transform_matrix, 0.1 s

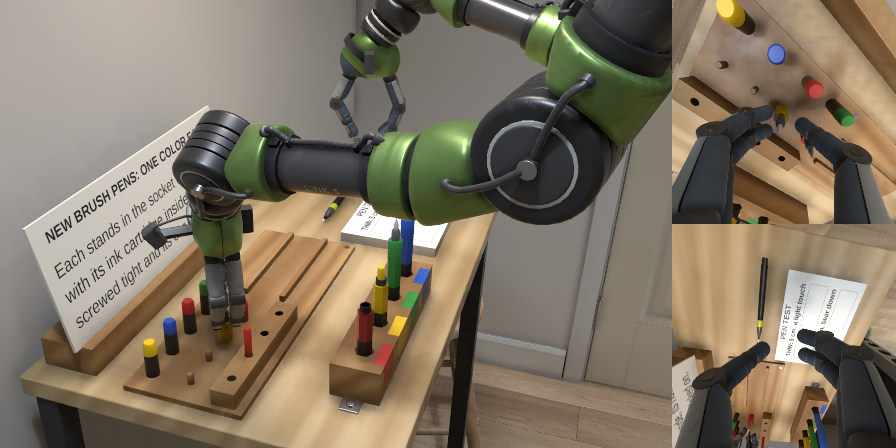R 525 -332 139, 0 1 -100, -97 -25 0, 30, tips 0 -24 145, 12 23 147, -12 23 146. L 582 75 44, -2 3 -100, 57 -82 -4, 24, tips 0 21 145, 12 -20 146, -12 -20 146. Base. Camera 194 777 585, 29 -83 -47, -94 -33 1
right matrix: 0.252 -0.968 -0.001 0.525 -0.968 -0.252 0.005 -0.332 -0.005 0.000 -1.000 0.139; gripper: 0.030; thumb: 0.000 -0.024 0.145; index: 0.012 0.023 0.147; middle: -0.012 0.023 0.146
left matrix: 0.818 0.574 -0.024 0.582 0.575 -0.818 0.029 0.075 -0.003 -0.037 -0.999 0.044; gripper: 0.024; thumb: 0.000 0.021 0.145; index: 0.012 -0.020 0.146; middle: -0.012 -0.020 0.146
base: 0.000 0.000 0.000

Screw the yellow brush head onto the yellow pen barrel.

left matrix: 0.818 0.574 -0.018 0.582 0.575 -0.818 0.031 0.076 0.003 -0.036 -0.999 0.029; middle: -0.012 -0.019 0.146
